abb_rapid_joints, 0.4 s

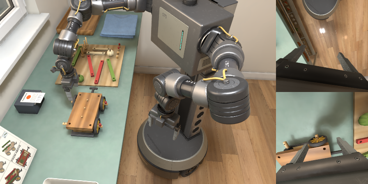R joints 95 16 -118 72 -65 12 3, 613 -190 873, 1 0 -100, -57 -82 -1, 96. L joints 114 45 -126 140 -65 -3 -157, 364 299 940, 0 -1 -100, -41 91 -1, 110. Torso joints 742. Base. Camera 737 736 1761, -35 -60 -72, -87 50 0
T_ROB_R: MoveAbsJ [94.9,15.7,-118.2,72.2,-65.2,12.1,3.2], vmax, fine, tool0;
T_ROB_R: g_MoveTo 95.7;
T_ROB_L: MoveAbsJ [113.8,44.8,-126.4,140.1,-64.9,-3.3,-156.9], vmax, fine, tool0;
T_ROB_L: g_MoveTo 110.0;
Set_torso [741.8];
Set_base [0.0,0.0,0.0];

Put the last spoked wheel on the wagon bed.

T_ROB_R: MoveAbsJ [100.0,32.0,-118.3,86.4,-67.2,9.8,-0.6], vmax, fine, tool0;
T_ROB_L: MoveAbsJ [113.7,44.9,-126.4,140.0,-64.8,-3.5,-157.0], vmax, fine, tool0;
Set_base [0.1,0.0,0.0];
